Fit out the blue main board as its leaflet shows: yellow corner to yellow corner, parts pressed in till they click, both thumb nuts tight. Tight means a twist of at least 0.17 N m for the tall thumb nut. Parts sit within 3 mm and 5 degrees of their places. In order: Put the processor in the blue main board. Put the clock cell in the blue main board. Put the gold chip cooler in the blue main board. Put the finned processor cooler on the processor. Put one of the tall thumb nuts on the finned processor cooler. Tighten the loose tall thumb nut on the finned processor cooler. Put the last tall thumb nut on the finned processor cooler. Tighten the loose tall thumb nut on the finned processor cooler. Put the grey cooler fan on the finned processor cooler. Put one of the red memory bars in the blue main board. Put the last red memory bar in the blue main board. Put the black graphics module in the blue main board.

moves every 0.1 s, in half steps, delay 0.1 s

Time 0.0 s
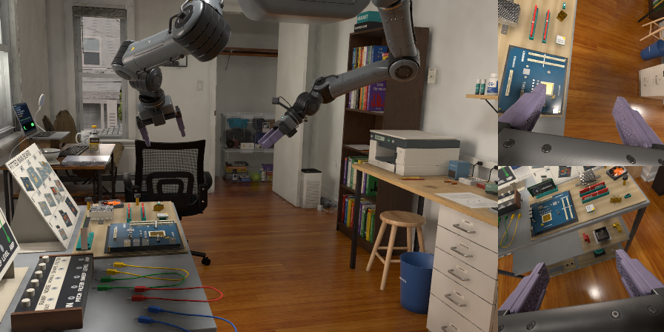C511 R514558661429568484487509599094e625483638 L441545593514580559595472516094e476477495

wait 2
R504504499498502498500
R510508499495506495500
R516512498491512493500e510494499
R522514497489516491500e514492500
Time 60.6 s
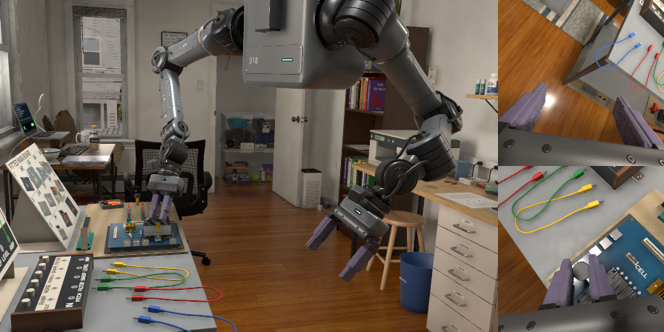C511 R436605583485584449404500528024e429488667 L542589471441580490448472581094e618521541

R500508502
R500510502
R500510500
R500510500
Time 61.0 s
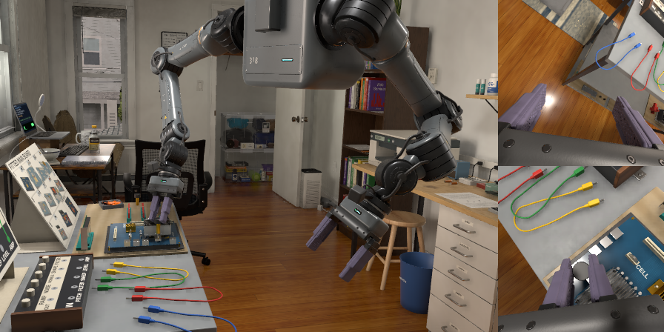C511 R436607584485584448404500527024e429489666 L542589471441580490448472581094e618521541

R500508500
R500508500
R500508502
R500506502
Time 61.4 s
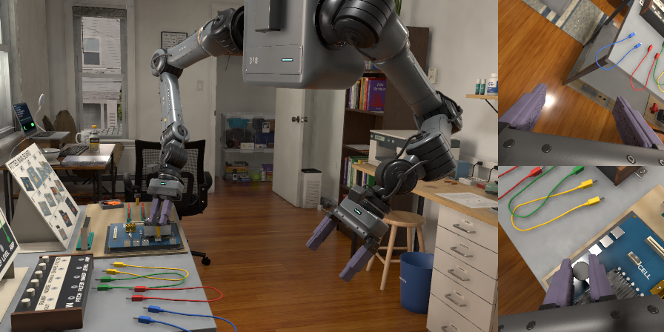C511 R436608584485584448404500527024e429490665 L542589471441580490448472581094e618521541

hold
hold
hold
R500500500502498500515
hold
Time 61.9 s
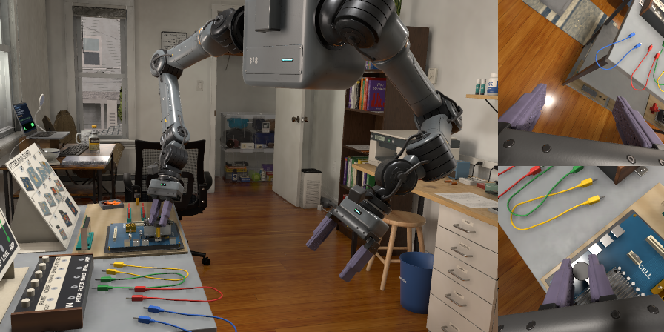C511 R436609584485585449404500527024e429491665 L542589471441580490448472581094e618521541

R498498498500500500500
hold
R500500500
hold
R502502502510500497500
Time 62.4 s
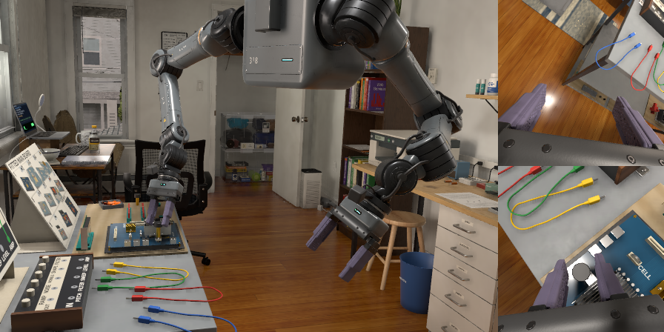C511 R435609584486585449403500526039e428491665 L542589471441580490448472581094e618521541

R502504502527500490500
R500504502543500486500
R503504504552500483500e455514437
R501504506553492487500e442518413
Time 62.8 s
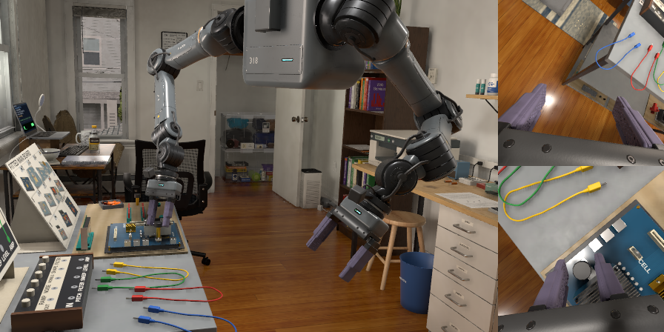C511 R436610584491593465403501526039e426491662 L542589471441580490448472581094e618521541

R497500506549478491500
R497498506538456495500
R499500504518426500500
R503500504506408499500
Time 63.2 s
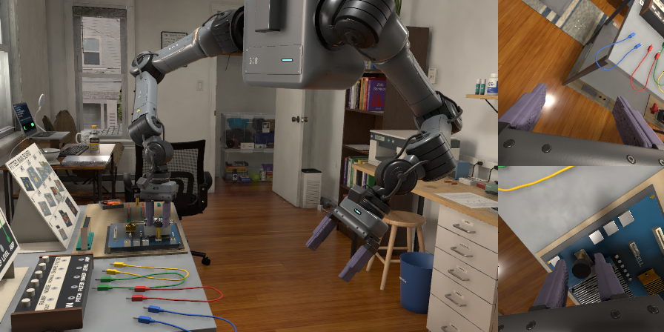C511 R436610585500600498400500509039e416495645 L542589470441580490448472581094e618521541

R501500504502406500500e487488481
R500500498500416500500
R500500498500430500500
R502500502500448500500
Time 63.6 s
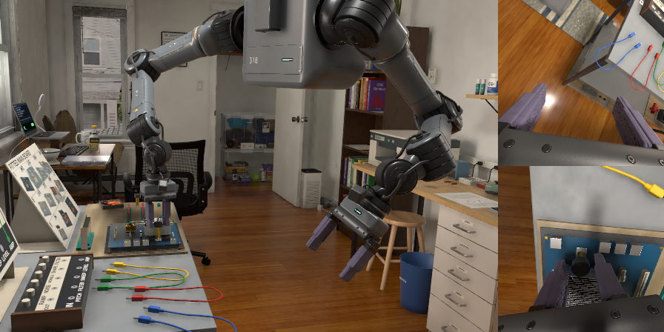C511 R436610585500600500418500443039e413494641 L542589471441580490448472581094e618521541

R500500500500464500500
R500500500500480500500
hold
hold
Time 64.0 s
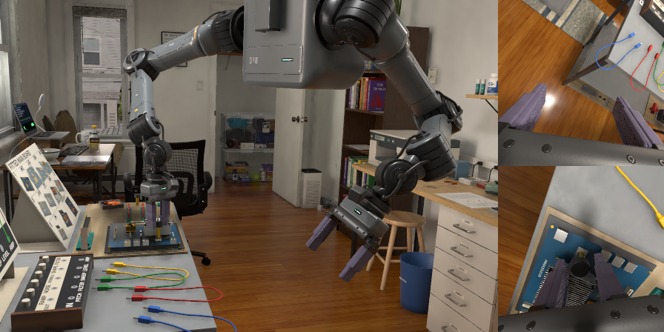C511 R436610585500600500438500422039e413493640 L542589471441580490448472581094e618521541

hold
R500500500500500500462
hold
hold
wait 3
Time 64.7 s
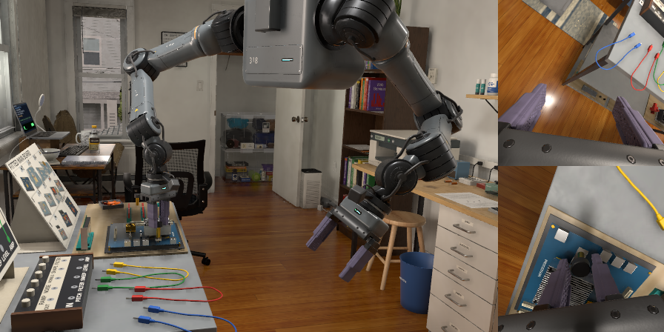C511 R436610586500600500438500421025e413493640 L542589471441580490448472581094e618521541

hold
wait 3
R498502500500546500500
R498502500500592500500
R498502500500608500500e507508505
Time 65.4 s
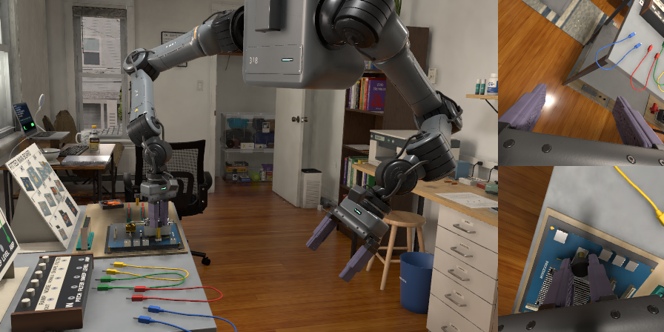C511 R436610586500600500428500431024e413493640 L542589471441580490448472581094e618521541

R498502500500608500500
R498502500500608500500
R498502500500610500500
R498502500500610500500
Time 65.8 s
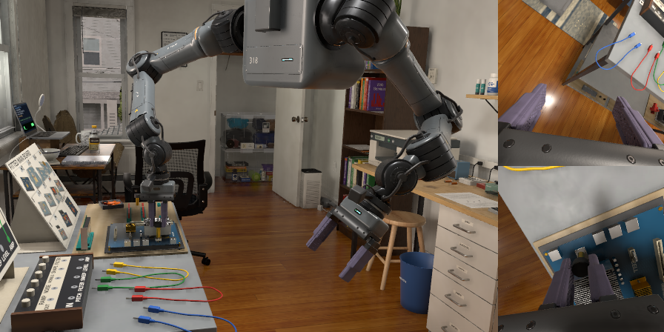C511 R436610585500600500400500506024e415495643 L542589471441580490448472581094e618521541

R498502500500608500500
R498502502500610500500e507506507
R498502502500610500500
R500502502500610500500
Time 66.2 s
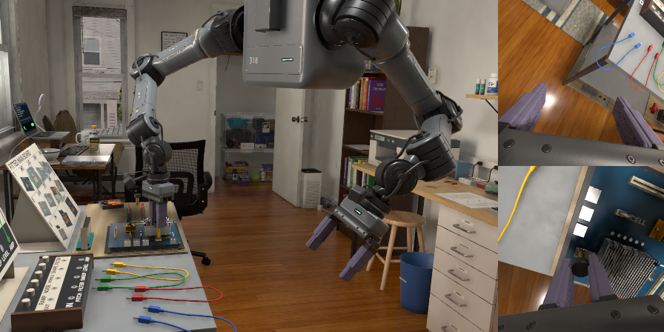C511 R436610586500600500437500578024e417497645 L542589471441580490448472581094e618521541

R500502502500610500500
R500502502500608500500
R500502502500608500500e507506505
R500502502500608500500
